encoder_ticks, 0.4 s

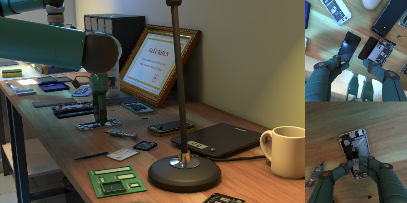R joints 95 46 -68 104 78 -90 0, 475 -70 24, 0 0 -100, 22 98 0, 12, tips 0 -15 146, 12 14 146, -12 14 147. L joints 91 84 -52 121 -82 95 -9, 436 260 156, 0 0 -100, 35 -94 0, 32, tips 0 25 145, 12 -24 146, -12 -24 147. Torso joints 386. Base. Camera 76 -1256 391, 42 87 -25, 90 -44 -2
3124,2575,1269,3227,2939,1030,2044,12,0,-15,146,12,14,146,-12,14,147,3088,2999,1459,3424,1118,3131,1947,32,0,25,145,12,-24,146,-12,-24,147,386,0,0,2048

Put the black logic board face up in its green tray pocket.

3120,2573,1266,3223,2933,1034,2042,12,0,-15,146,12,15,146,-12,14,146,3088,2999,1459,3424,1118,3131,1947,32,0,25,145,12,-24,146,-12,-23,147,386,0,0,2048
